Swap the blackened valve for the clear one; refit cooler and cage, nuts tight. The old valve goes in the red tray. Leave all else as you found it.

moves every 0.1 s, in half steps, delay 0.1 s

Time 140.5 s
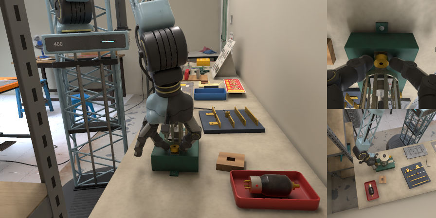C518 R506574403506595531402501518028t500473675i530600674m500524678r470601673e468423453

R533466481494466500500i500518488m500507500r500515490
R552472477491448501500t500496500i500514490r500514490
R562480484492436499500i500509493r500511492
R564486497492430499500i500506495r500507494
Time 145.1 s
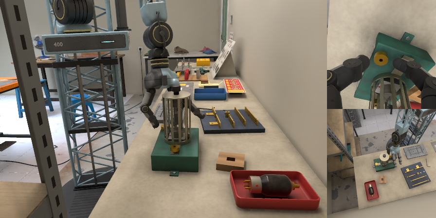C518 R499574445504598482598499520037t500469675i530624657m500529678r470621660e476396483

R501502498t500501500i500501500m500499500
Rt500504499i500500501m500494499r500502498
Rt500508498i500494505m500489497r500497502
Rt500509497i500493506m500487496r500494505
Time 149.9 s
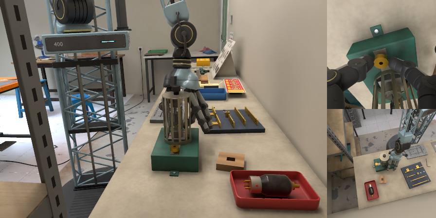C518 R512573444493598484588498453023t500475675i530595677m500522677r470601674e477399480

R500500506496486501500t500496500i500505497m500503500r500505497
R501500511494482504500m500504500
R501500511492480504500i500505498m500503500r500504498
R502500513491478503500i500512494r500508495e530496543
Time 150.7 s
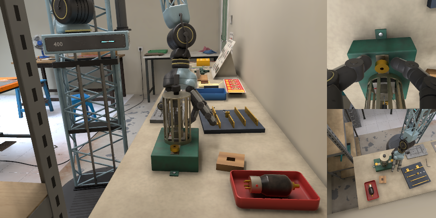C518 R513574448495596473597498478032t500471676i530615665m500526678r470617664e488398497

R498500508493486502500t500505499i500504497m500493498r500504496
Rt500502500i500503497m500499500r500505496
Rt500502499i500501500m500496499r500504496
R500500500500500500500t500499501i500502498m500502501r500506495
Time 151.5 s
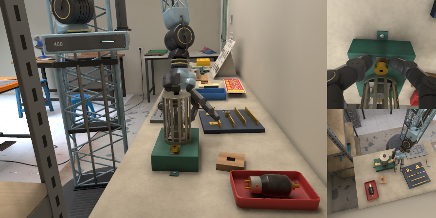C518 R512574449497595469599499486028t500473676i530624657m500524678r470624658e493399504

R475500486
R492500466
R491500449m500495499
R485500449m500492499
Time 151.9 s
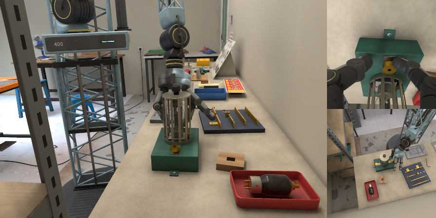C518 R509574446497595469599498487036t500473676i530625657m500532679r470624658e491399501

R516500463m500488498
R554500484500500500500m500488498
R548500509m500495499
R514500534m500501500
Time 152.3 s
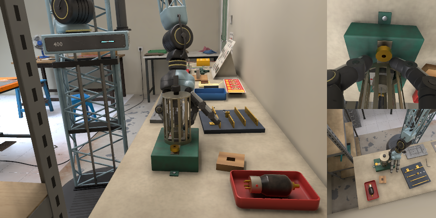C518 R514574440497595469599499486026t500473676i530625657m500522678r470624658e488400494

R508500549
R512500548t500504499m500503500
R483500534t500506498
R443500515t500507498
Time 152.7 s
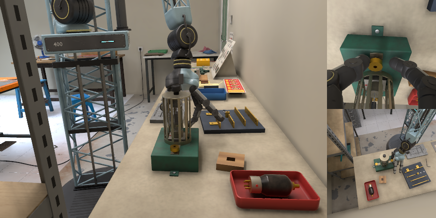C518 R516574448497595469599499487031t500469677i530625657m500524678r470624658e492399503

R451498490t500503499
R483498467
R491500451t500499500m500495499
R485502449m500492499
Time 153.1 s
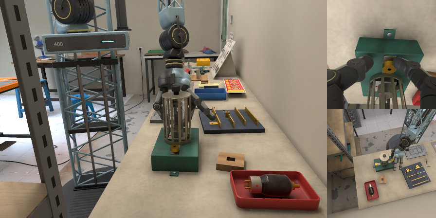C518 R509574446498595469599498487034t500474675i530625657m500532679r470624658e492399501

R517500466m500488498e472506443
R555500484m500488498e477508448
R548500509m500495499e496504486
R515500532m500501500e515498526
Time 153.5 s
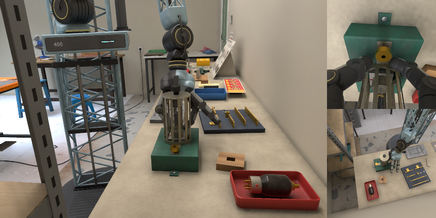C518 R514574440497595469599499486026t500473676i530625657m500522678r470624658e488400493

R508498549t500502500
R512500548
R481500534t500506499
R444500518t500507499m500501500
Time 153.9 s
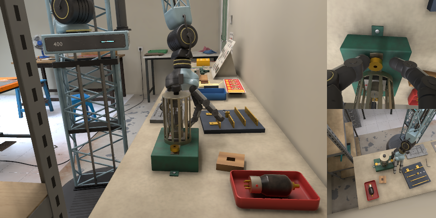C518 R515574448497595469599499486031t500470677i530625657m500524678r470624658e492399501

R451498490t500504499
R483498467t500501500
R491500449t500499500
R485500449m500493499
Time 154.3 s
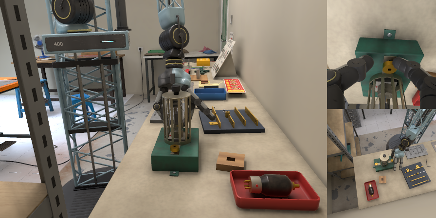C518 R509574446498595469599498487034t500474676i530625657m500532679r470624658e491399500

R516500463m500489498
R555500484m500488498
R548500509m500494499
R514500534m500501500
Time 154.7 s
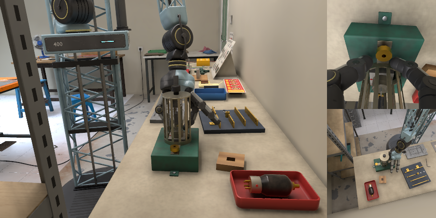C518 R514574440497595469599499486026t500473676i530625657m500523678r470624658e488400493

R508500549
R514500549t500504499
R483500534
R444500518t500507498
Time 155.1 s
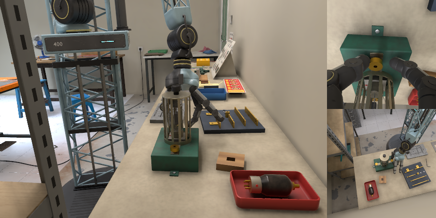C518 R516574448497595469599499486031t500469677i530625657m500524678r470624658e492399502

R449498490t500504499
R484498465t500501500
R491500449t500499500
R485500449m500493499
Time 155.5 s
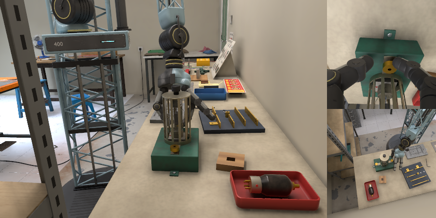C518 R509574446498595469599498487034t500474675i530625657m500532679r470624658e491399500

R515500465m500489498
R555500484m500488497e477510448
R548500509m500494499e492504480
R515500532m500501500e510498520
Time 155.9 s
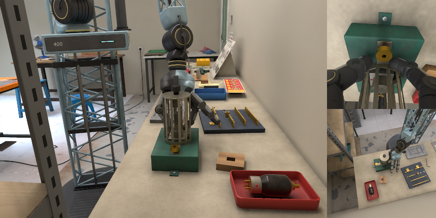C518 R514574440497595469599499486026t500473676i530625657m500522677r470624658e487400492

R508498549t500502500e521496540
R516500547e519498538
R503500530t500506499e513496531
R481500515t500507499e509496524
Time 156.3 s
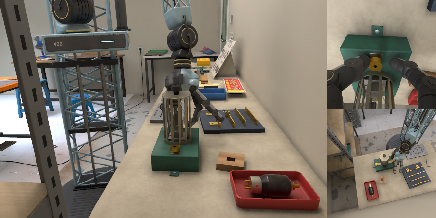C518 R516574448497595469599499486032t500469677i530625657m500524678r470624658e491399499

R477498505t500506499e504496514
Rt500501500e503498505
hold
hold
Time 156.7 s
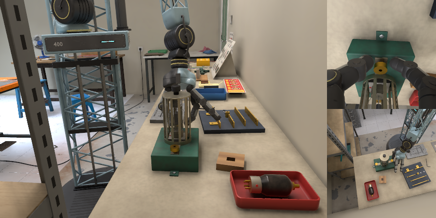C518 R513574449497595469599499486026t500475676i530625657m500524678r470624658e492399501

R476500503t500499500
R460498502499502502500t500499500
R471498486
R492500466
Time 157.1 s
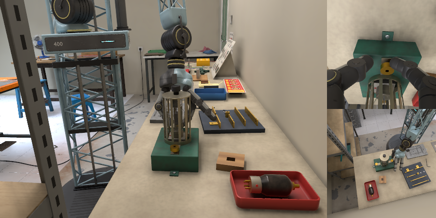C518 R508574450497595469599499486031t500474676i530625657m500528679r470624658e492399503

R489502450
R485500449m500491499
R518500464m500487498
R555500484m500486498
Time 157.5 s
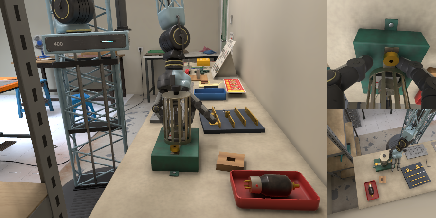C518 R507574441496595469599500486033t500474676i530625657m500530679r470624658e488399494

R548500509m500494499
R514500534m500501500
R508498549
R512500548m500503500
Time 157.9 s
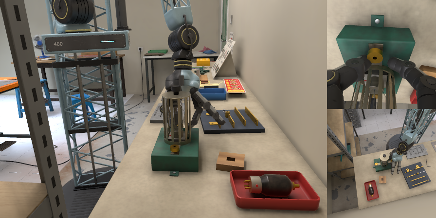C518 R514574444496595469599500485028t500470677i530625657m500522678r470624658e489400496

R483500534t500505498m500502500
R444500518t500506498
R449498490t500503499
R483500467
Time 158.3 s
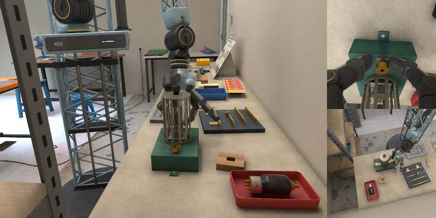C518 R509574450496595469599499486030t500474675i530625657m500527678r470624658e493399504

R489502448t500500501
R485500449m500492499
R516500463t500499500m500488498
R554500484m500487498
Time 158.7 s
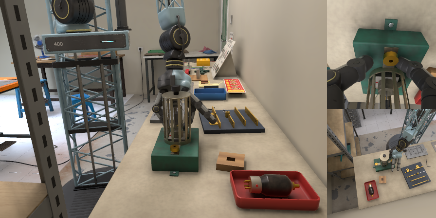C518 R507574441496595469599499486033t500474676i530625657m500530679r470624658e488400494

R548500509m500494499
R514500534m500501500e507498517
R508498549e513494531
R512500548t500504499e516496535
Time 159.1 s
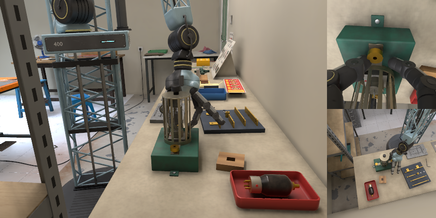C518 R514574444496595469599500485029t500470676i530625657m500522678r470624658e489400495

R481500534e518492543
R443498515t500506499m500501500e518492548
R451498490t500503500
R483498467t500501500
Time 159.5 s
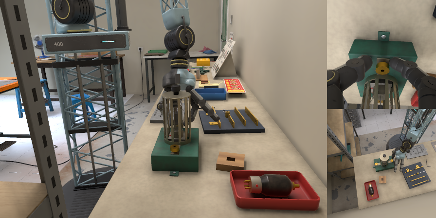C518 R509574450496595469599499486031t500473676i530625657m500528679r470624658e492399503

R489502450t500499500m500494499
R485500449t500499500m500491498
R517500466m500488497
R555500484m500487497
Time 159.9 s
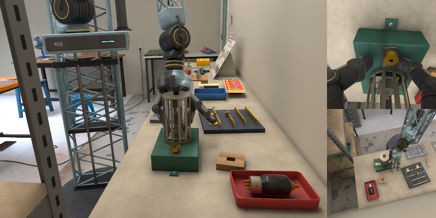C518 R507574441496595469599499486033t500473676i530625657m500530679r470624658e487399493

R548500509m500494499
R514500534m500501501
R508498549m500503501
R512500548m500503501
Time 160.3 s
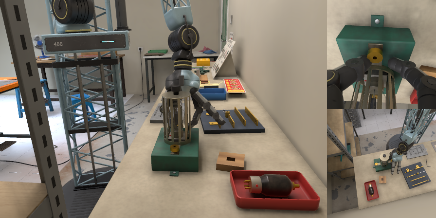C518 R514574444496595469599500485029t500470676i530625657m500522678r470624658e489400495

R481500532t500505499
R442500517t500507499
R450498492t500504499
R483498467t500501500
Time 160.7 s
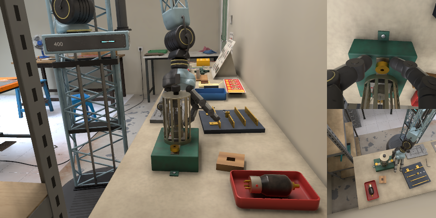C518 R509574450496595469599499486030t500474676i530625657m500527679r470624658e492399503

R489502448
R483502448t500499500m500492498
R515500465m500488497
R557500485m500487497e475510448
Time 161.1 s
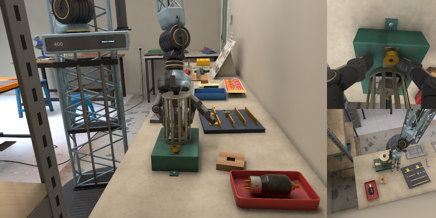C518 R507574441496595469599499486033t500474676i530625657m500530679r470624658e488400493

R549500510m500494499e492504480
R515500532m500501500e510496520
R508498549m500503501e521494540
R512500548e519496538
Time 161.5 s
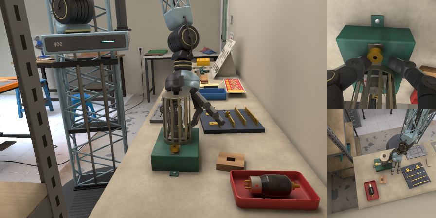C518 R514574444496595469599500485029t500470677i530625657m500522677r470624658e488400494

R481500534t500505499e518492543
R444498518t500506499e520490550
R451498490
R483498467t500501500
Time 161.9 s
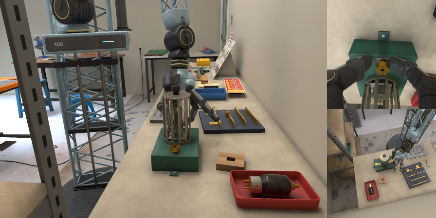C518 R509574450496595469599499486030t500473676i530625657m500527679r470624658e492398502

R487502450
R483500448t500499500m500493498
R515500461m500488497
R555500480m500486497
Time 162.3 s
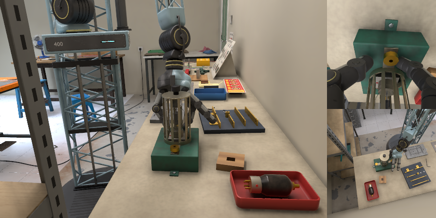C518 R507574441496595469599499486034t500474676i530625657m500531679r470624658e487399492

R549500510m500494499
R516500535m500500501
R507498551m500503501
R515500553t500502499m500504501
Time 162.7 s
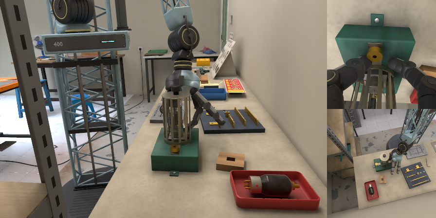C518 R514574443496595469599500485029t500470677i530625657m500522678r470624658e488400494

R504500533t500502499m500504500
R481500515500498500500t500503498
R475498500500490500500t500502499m500502500
R486500498500482500500t500501500
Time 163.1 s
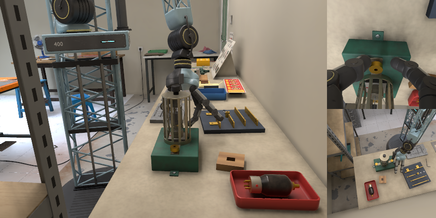C518 R513574449496595469599499487032t500471676i530625657m500526678r470624658e491399500

R495500496500478500500t500499500
R497500495500478500500e519506531
R497500495500478500500
R496502494500478500500
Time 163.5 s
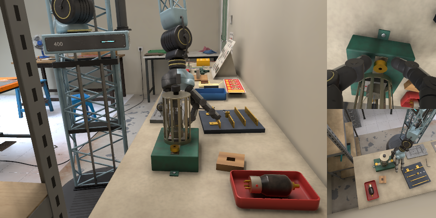C518 R512574448501595469600499503032t500471675i530625657m500527678r470624658e495400507

R497502495498476499500e556534594
R499500496498476499500e553538590
R498498493498472499500
R497500489498468499500
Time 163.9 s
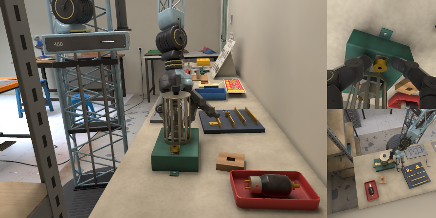C518 R512574447507595469598499520033t500471675i530625657m500527678r470624658e505407523

R497500491497464501500
R497500491497462501500
R495500490498464499500
R496502492499472497500
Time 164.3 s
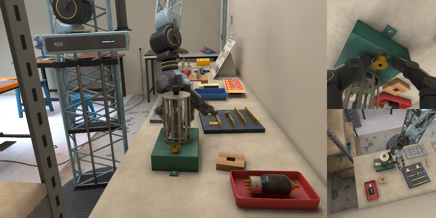C518 R512574445515595471589500546033t500471675i530625657m500527678r470624658e511414530

R498500493498482499500
R499500497498490499500
hold
hold
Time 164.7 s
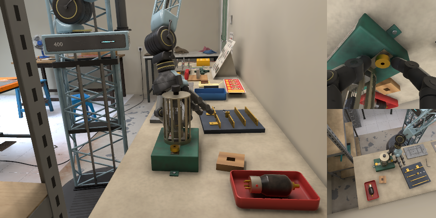C518 R511574444519594472583500556033t500471675i530625657m500527678r470624658e512417531

hold
Rt500502500m500497500
Rt500504500m500495500
hold
Rt500504500m500495500
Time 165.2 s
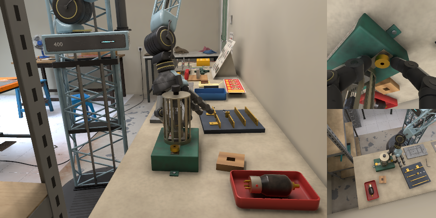C518 R511574445519594472583500556028t500473675i530625657m500524678r470624658e512417531

Rt500504501m500500499
Rt500504501m500501500
Rt500504500
Rt500505500
Rt500504499m500494499
Rt500511496i500495504m500481493r500497502
Rt500519491i500493506m500469486r500494505
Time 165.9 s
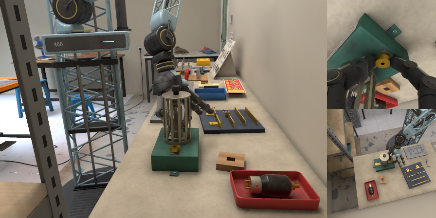C518 R511574445519594472583500556021t500478676i530624657m500523678r470623658e512417531

Rt500523489i500493506m500464482r500491507
R500500500500506500500t500524489i500492506m500464482r500493505e500498500
R499500502500518500500t500526487i500492506m500460479r500495504e495490496
R501500503502532501500t500528486i500492505m500457476r500498501e488480490
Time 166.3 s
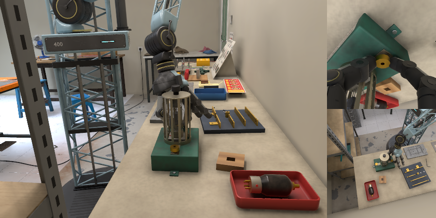C518 R511575444517594471586500551019t500480675i530614665m500522677r470608670e512416531

R501500503502540501500i500492505
R501500503500544500500i500492505r500501499
R501500504500548500500i500492505r500503498
R500500506502542501500i500492505m500458477
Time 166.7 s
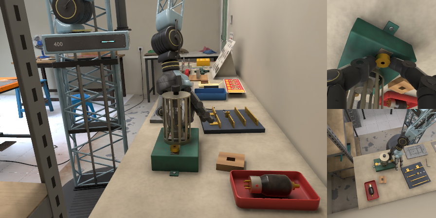C518 R512575444508594468597500523017t500480675i530605671m500521677r470604673e507409524

R501500504503532499500i500492504e456460429
R500500506501522498500i500492504e460472435
R502500507500518500500e452472422
R503500505503518499500e450474421
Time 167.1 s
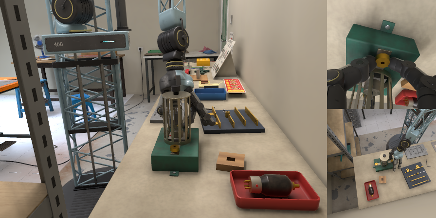C518 R512575444502594467600500505017t500480675i530596676m500520677r470605672e498402509

R503498505501524498500
R504498506500534500500
R503498503502542501500
R503498503503546499500
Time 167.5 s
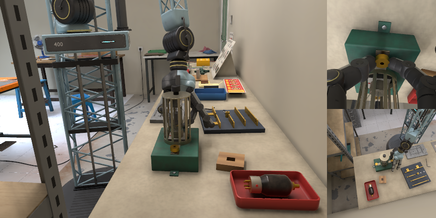C518 R512575444495594467599500483017t500480675i530595676m500520677r470605672e490400496

R503498503501546498500
R503498503500540500500
R504498501502530501500
R504498501502518501500
